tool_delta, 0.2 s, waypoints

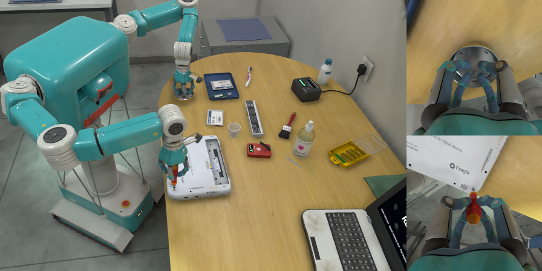R -68 798 657, 0 100 -1, -20 -1 -98, 17, tips 0 -16 122, 14 0 122, 0 14 122, -16 0 122. L -64 899 1207, 0 100 0, 16 0 -99, 22, tips 0 17 123, 18 0 123, 0 -18 123, -18 0 123. Base. Camera 1674, 2 69 72, 100 -3 0

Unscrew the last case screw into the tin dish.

R499499503500501440485t500531476i461506464m505460461r539507465 L500500500500500500499t500499500i500500500m500500500r500500500 B500500500
